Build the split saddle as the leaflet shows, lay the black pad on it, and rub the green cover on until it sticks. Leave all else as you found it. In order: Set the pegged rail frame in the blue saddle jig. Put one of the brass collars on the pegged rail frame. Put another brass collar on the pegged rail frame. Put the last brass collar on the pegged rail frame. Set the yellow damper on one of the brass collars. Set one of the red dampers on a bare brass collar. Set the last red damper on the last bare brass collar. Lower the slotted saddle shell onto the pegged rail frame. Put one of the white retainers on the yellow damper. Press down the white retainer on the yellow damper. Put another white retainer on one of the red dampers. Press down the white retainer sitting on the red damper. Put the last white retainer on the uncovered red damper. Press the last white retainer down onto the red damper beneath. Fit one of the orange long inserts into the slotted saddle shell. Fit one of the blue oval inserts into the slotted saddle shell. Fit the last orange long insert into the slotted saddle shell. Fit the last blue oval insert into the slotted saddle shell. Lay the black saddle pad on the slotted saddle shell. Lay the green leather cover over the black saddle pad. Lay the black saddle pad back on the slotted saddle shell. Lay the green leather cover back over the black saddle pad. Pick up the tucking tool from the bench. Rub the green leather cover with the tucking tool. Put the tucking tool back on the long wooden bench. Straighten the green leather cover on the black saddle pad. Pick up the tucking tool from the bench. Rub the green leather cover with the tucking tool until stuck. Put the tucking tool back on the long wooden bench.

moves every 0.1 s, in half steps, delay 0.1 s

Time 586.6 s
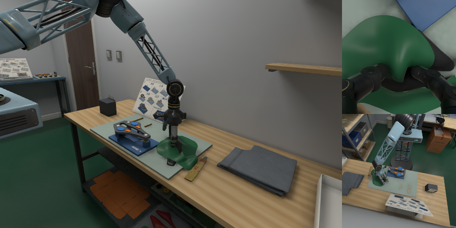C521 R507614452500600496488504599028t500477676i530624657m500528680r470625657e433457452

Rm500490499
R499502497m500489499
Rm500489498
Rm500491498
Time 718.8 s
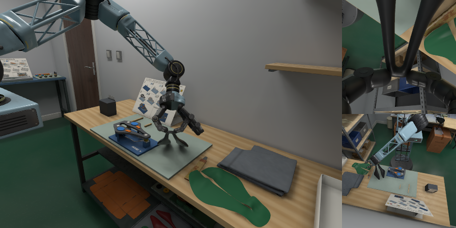C521 R504581416501580440600500501021t500476658i530620661m500521661r470621659e408458469

R504458535479480499500
R504460535479478499500
R501462539481476497500
R503462540481478497500e442522532
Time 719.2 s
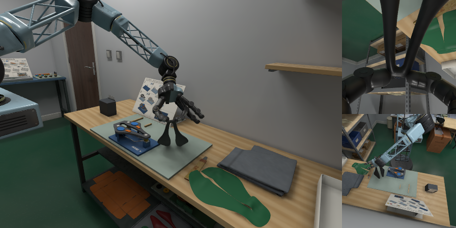C521 R505572423512571430599500517021t500476658i530620661m500521661r470622659e397461475

R501464539482478495500
R503466540484476495500
R502466542484476495500
R502466542484478495500
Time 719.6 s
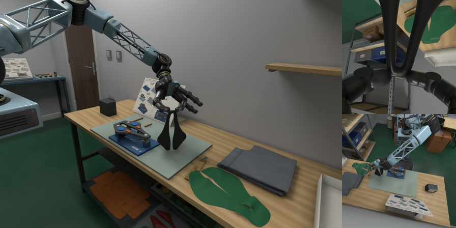C521 R506564432527562426594500534021t500476658i530620661m500521661r470622659e386464480

R501468550489478495500
R502468560493478496500
R500470571495480497500
R496474578497480498500
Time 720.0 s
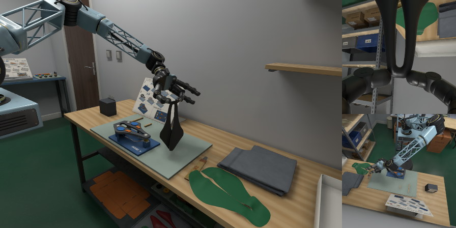C521 R507556444541555427587500549021t500476658i530620661m500521661r470622659e376464482

R488476578497480498500
R481476575497480498500
R473480576497480498500
R469482575497480498500
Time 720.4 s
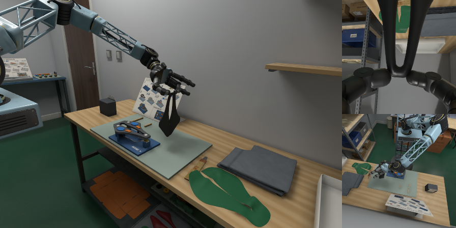C521 R504551461552553433579500561021t500476658i530620661m500521661r470622659e366463482

R464484572497482498500
R459486571498482499500
R458488570499484497500
R454488568499486497500
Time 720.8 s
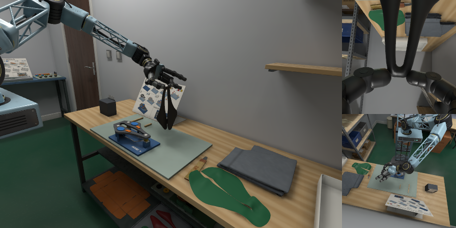C521 R496548477561551440570500571021t500476658i530620661m500521661r470622659e355462481

R451490566498492499500e455508500
R449490565
R446494563
R444494562500500500500
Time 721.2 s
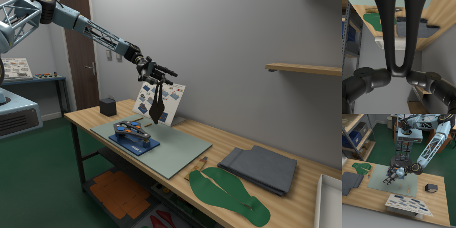C521 R485545492565550443566500575021t500476658i530620661m500521661r470622659e347463481

R442496558
R439496556
R436498552
R436498549
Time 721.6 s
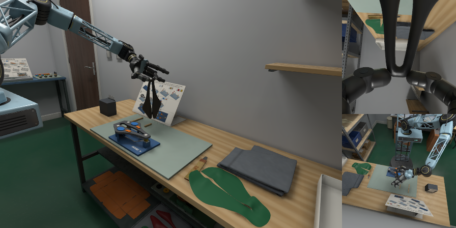C521 R472545504565550443566500575021t500476658i530620661m500521661r470622659e340465481

R432498547
R429500545
R426502538e460512496
R425502533
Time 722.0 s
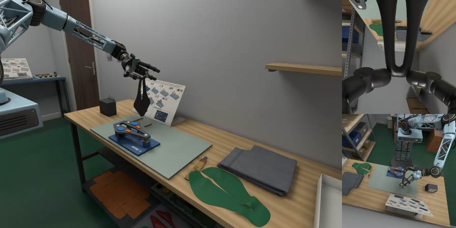C521 R457545514565550443566500575021t500476658i530620661m500521661r470622659e333466480

R422502526
R419504515
R420506503
R418508491
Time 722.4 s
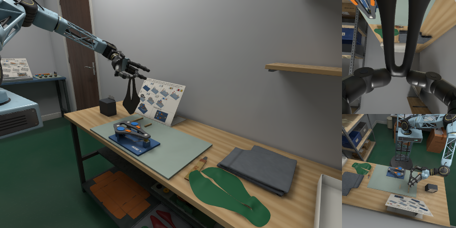C521 R440545519565550443566500575021t500476658i530620661m500521661r470622659e323466477

R426508474
R436506459
R448506451
R462506448
